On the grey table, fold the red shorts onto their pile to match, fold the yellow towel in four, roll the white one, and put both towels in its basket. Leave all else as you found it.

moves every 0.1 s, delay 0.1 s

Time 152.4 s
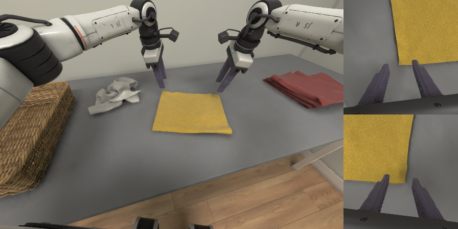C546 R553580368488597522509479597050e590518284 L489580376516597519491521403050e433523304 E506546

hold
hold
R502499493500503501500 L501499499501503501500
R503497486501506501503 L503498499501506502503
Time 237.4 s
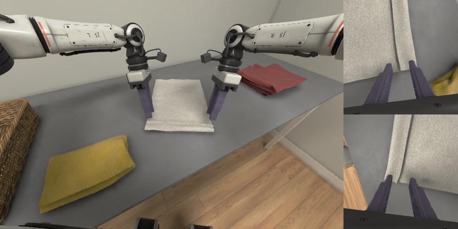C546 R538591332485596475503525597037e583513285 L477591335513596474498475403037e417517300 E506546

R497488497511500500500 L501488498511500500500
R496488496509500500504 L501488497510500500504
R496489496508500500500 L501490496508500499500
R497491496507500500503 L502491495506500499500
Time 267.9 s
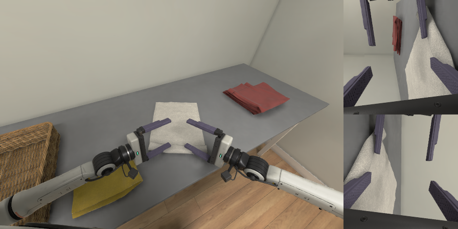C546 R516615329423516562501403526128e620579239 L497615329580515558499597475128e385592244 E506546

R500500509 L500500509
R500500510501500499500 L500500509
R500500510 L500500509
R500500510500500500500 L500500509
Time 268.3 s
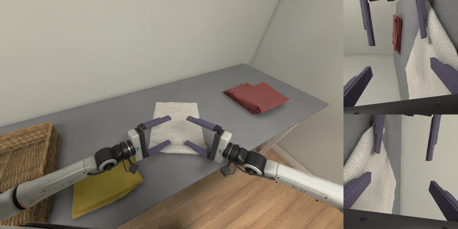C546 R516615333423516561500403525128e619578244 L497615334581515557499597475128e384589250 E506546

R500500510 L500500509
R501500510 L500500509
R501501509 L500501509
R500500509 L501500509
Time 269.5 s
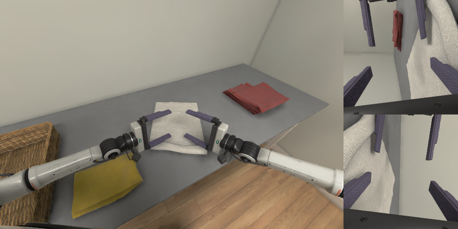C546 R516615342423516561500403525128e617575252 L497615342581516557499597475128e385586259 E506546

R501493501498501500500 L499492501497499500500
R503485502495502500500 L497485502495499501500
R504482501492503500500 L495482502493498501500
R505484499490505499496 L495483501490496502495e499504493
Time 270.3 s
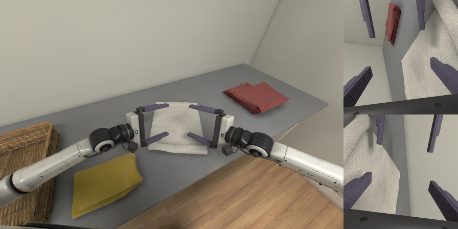C546 R519607339430532563501411546115e621574246 L494607340574532559498589454124e385588254 E506546

R510500475486507496500e507496488 L489501480487493505500
R510500475486507496490 L489501479487493505490
R508501477486507495500 L490501480486493506500
R506501480486507494492 L492501483486493507492
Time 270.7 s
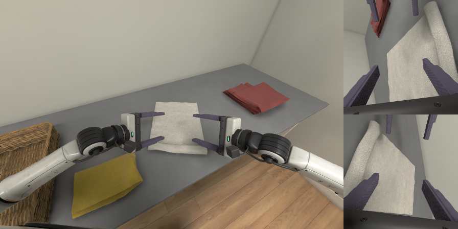C546 R524607329439550562502423564094e624574240 L489607331565549558498577436095e385590251 E506546

R504500485486506494500 L496500488486494507500
R502499490486505493493 L498498492486495507493
R501498493486504493500 L499498494486495508500
R500497493486504493493 L500498494486496508493
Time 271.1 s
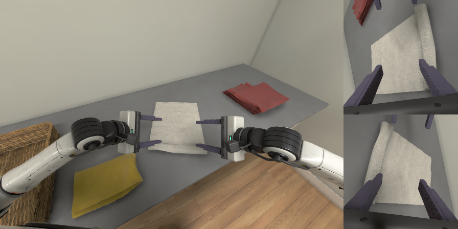C546 R526607322451567555503438579079e622573245 L486606326553567551498562421080e389590258 E506546

R500496494486504493500 L500496495486496508500
R501496495486504492494 L499495495487496508494
R501495494486504492500 L498495495487497509500
R500495494486503493495 L499495495486497509494e521485531
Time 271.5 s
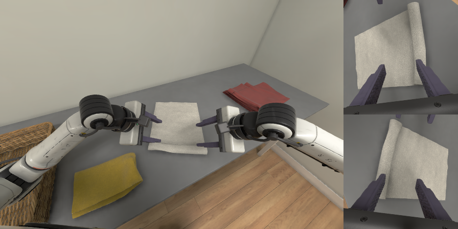C546 R526605319462583541502456590066e616570258 L486605323541582539497544410067e399588273 E506546

R501495495486503493500 L499494495487497508500e516479529
R502494496488502493496 L498494496488498508497e510478525
R501494496490501494500 L498495497490498507500e508477521
R501495497491502495500 L499495497492499505500e505478517
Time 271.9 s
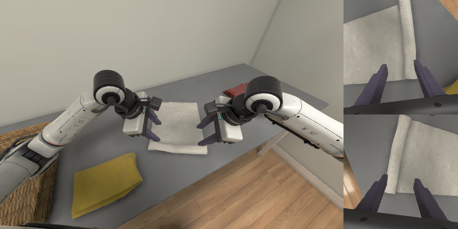C546 R527602316474594523503477597057e607565271 L485602321527594521497523403058e407577287 E506546

R501496498493501496500 L499496498494499504500e503483512
R500497499496500497500 L499498499495499503500e503488508
R500499499498500498500
L500499500500500500497
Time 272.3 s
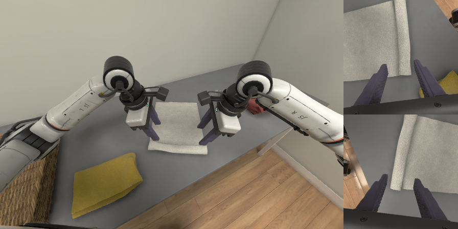C546 R527601315479597515503486599057e604563274 L485601320521597513497514401058e408572291 E506546

L500500500500500500497
L500500500
hold
hold
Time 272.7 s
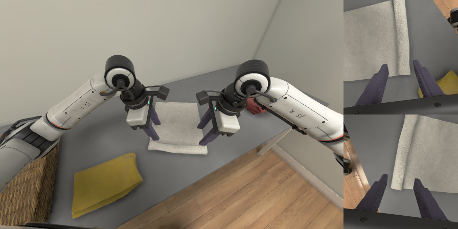C546 R527601315480597514503486599057e603563275 L485601320521597513497513401055e408572291 E506546

Le495492502
Le487479504
Le485471505
Le485468504
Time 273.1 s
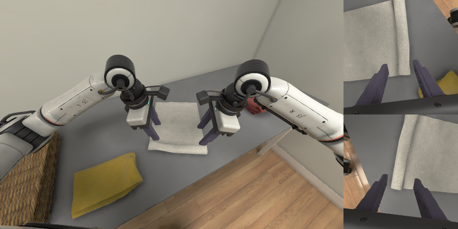C546 R527601315480597514503486599057e603563275 L485600320521597513497514401055e404564293 E506546

Le486467503
Le488467502
Le489467501
Le493468501
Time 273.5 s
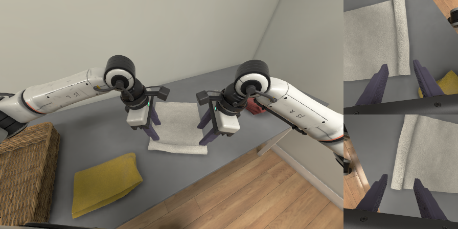C546 R527601315480597514503486599057e603563275 L485601320521597513497514401055e400553294 E506546

Le494469500
Le496469500
Le499469499
Le499469498
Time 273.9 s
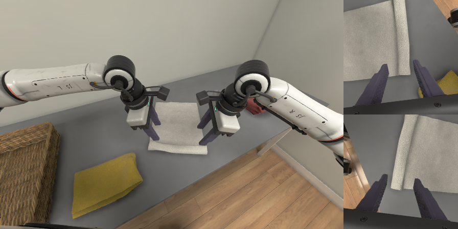C546 R527601315480597514503486599057e603563275 L485601320521597513497514401055e398539294 E506546

Le500477498
hold
hold
hold
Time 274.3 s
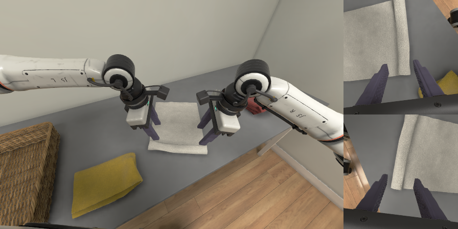C546 R527600315480597514503486599057e603563275 L485600320521597513497514401055e398529294 E506546

Re504492500
Re508480501
Re511471501
Re509470501
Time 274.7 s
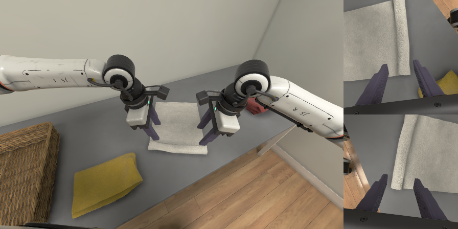C546 R527601315480597514503486599057e605559275 L485600320521597513497513401055e398529294 E506546

Re508470500
Re506469500
Re504467500
Re503468499 Le500501500
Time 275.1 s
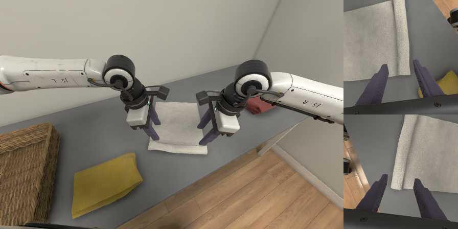C546 R527601315480597514503486599057e608545275 L485600320521597513497513401055e398529294 E506546

Re502470498
Re500470498
Re499474498
hold
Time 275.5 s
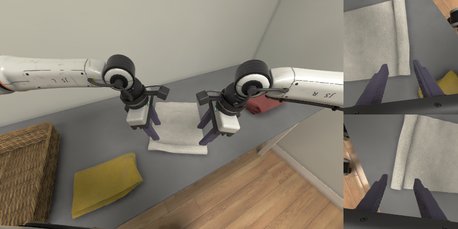C546 R527601315480597514503486599057e609531275 L485600320521597513497513401055e398530294 E506546

R500500500
hold
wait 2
R500502500 L500502500
R500509500e500508500 L500509500e500507500
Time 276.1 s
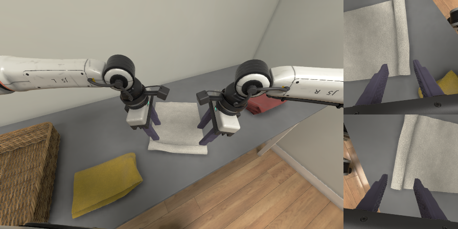C546 R527601315480597514503486599057e609528274 L485600320521597513497513401055e398530294 E506546

R500517500e500516500 L500517500e500515500
R500523500e500521500 L500522501e500521500
R500525500e500523500 L500525501e500523500
R500523500e500522500 L500523500e500523500
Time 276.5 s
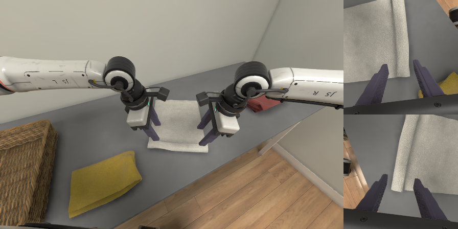C546 R527602315480597514503486599057e609529275 L485602320521597513497513401055e398530294 E506546

R500521500e500522500 L500521500e500522500
R500521500e500521500 L500521500e500521500
R500520500e500520500 L500521500e500520500
R500517500e500519500 L500518500e500519500
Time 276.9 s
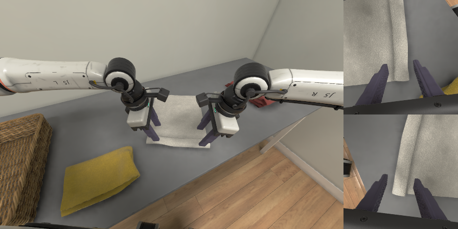C546 R527602315480597514503486599057e609529275 L485602320521597513497513401055e398530294 E506546

R500512500e500516499 L500511500e499515499
R500505500 L500504500
hold
hold
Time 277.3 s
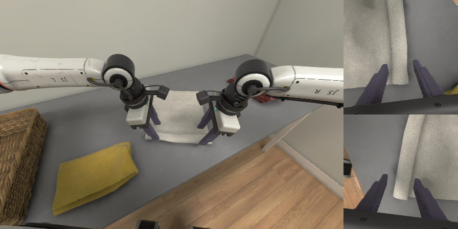C546 R527600315480597514503486599057e609527274 L485600320521597513497514401055e398529293 E506546

hold
hold
R500504500500500500490 L501504499500500500493
R499507499501500500478 L501508499501500500481
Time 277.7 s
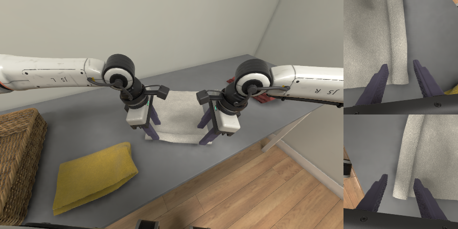C546 R527600315480597514503486599057e609528274 L485600320521597513497514401055e398529293 E506546

R499511499 L502512499
R499514499500501500476 L502514499501501500479
R499516499 L501516499
R499516500501500500500 L500517500
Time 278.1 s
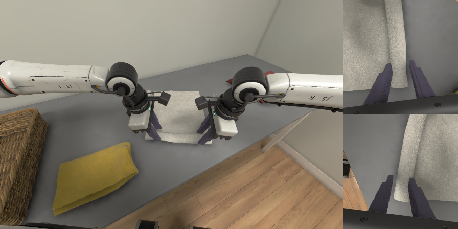C546 R527605315480597515503485599033e608530275 L486605320521597514497515401034e398531294 E506546

R499515500 L500515500
R500513500 L500512500
R500509500 L500509500
R500507500 L500507500
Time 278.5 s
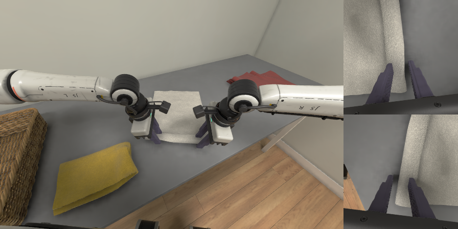C546 R526612315480597516503485599033e608533276 L486612320521597514496515401034e399534295 E506546

hold
hold
hold
R500501501499500500493 L500501502500499500492
R500501503499500500486 L500501504500499500485
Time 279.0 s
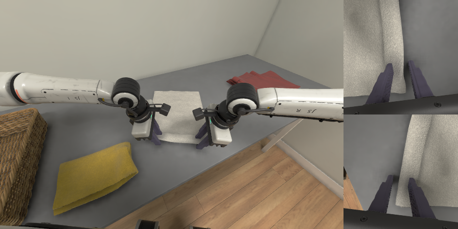C546 R526613315480597516503484599034e608534276 L486613320521597514496515401034e399535295 E506546

R501501504 L500501504
R501501504500499501483 L500501504500500500478
R500501503 L500501504
R500501503499500500493 L501501503499500500492
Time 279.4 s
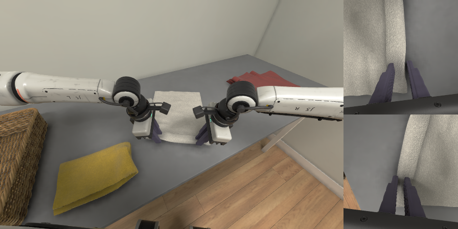C546 R526613317479597516503485599013e608534276 L486613322521597515497516401017e399535295 E506546

R500501504 L500501504
R501503505 L500501505500500500497
hold
hold
